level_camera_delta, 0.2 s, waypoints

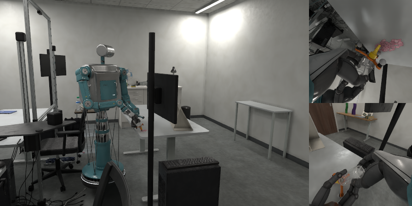R -172 517 1990, 41 83 37, 55 10 -83, 39, tips 15 18 125, 24 73 126, 6 73 125. L -154 547 2018, 45 -5 -89, 64 -68 36, 36, tips 15 -22 124, 24 -74 125, 6 -73 125. Base. Camera 626, 0 17 99, 100 -1 0

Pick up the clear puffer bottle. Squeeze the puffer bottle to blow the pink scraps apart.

R500500500500500500496t500503500i500498500m500500500 L500500500500500500485t500496499i499503500m500503499 B500500500
